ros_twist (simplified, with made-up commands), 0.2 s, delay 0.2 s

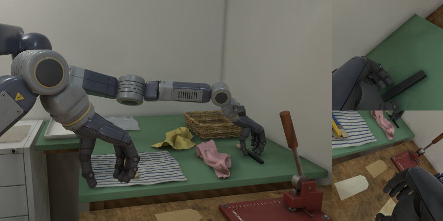R 400 -174 132, 0 0 -100, 71 70 0, 40, tips 15 20 124, 21 75 126, 4 74 125, -13 75 122, -27 77 109. L 776 332 18, 3 1 -100, -96 -29 -4, 30, tips 15 -25 125, 21 -69 125, 4 -69 126, -12 -70 122, -28 -72 109. Base. Camera 555 -720 385, -7 97 -21, 100 8 2

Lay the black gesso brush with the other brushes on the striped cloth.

right_twist: {linear: {x: 0.000, y: 0.000, z: 0.000}, angular: {x: 0.00, y: 0.00, z: 0.00}}
right_gripper: {position: 0.040}
right_thumb: {thumb_x: 0.000, thumb_y: 0.000, thumb_z: 0.000}
right_index: {index_x: 0.000, index_y: 0.000, index_z: 0.000}
right_middle: {middle_x: 0.000, middle_y: 0.000, middle_z: 0.000}
right_ring: {ring_x: 0.000, ring_y: 0.000, ring_z: 0.000}
right_little: {little_x: 0.000, little_y: 0.000, little_z: 0.000}
left_twist: {linear: {x: 0.000, y: 0.000, z: 0.000}, angular: {x: 0.00, y: 0.00, z: 0.00}}
left_gripper: {position: 0.023}
left_thumb: {thumb_x: -0.001, thumb_y: -0.028, thumb_z: 0.000}
left_index: {index_x: 0.000, index_y: 0.018, index_z: 0.000}
left_middle: {middle_x: 0.000, middle_y: 0.022, middle_z: 0.003}
left_ring: {ring_x: 0.000, ring_y: 0.018, ring_z: 0.000}
left_little: {little_x: 0.000, little_y: 0.017, little_z: 0.000}
cmd_vel: {linear: {x: 0.000, y: 0.000}, angular: {z: 0.00}}
